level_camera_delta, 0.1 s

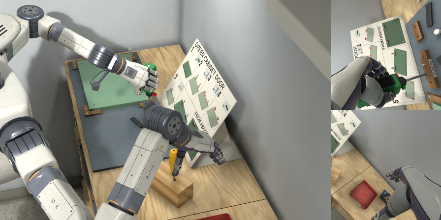R 73 982 1032, 0 100 0, 86 0 51, 96, tips 15 -12 123, 21 106 124, 4 106 125, -13 107 122, -28 104 102. L -70 1147 1623, 42 69 59, -78 -6 62, 36, tips 16 -20 124, 20 -71 126, 4 -70 126, -12 -69 122, -29 -67 109. Base. Camera 1328, 0 61 79, 100 0 0

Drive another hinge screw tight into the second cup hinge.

R500500500 L499501499500500500485t499468490i500518495m500508498r500503499l500501500 B500500500
